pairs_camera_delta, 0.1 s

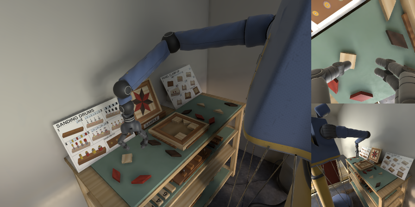R -119 248 1049, 11 88 45, 97 -19 13, 63, tips 0 -43 170, 15 42 171, -15 42 171. Camera 773, -10 -88 -46

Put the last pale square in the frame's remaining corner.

position x=-38 y=+20 z=-8 rotation rx=+0.6 ry=+3.7 rz=+3.1 thumb thumb_x=+0 thumb_y=+0 thumb_z=+0 index index_x=+0 index_y=+0 index_z=+0 middle middle_x=+0 middle_y=+0 middle_z=+0
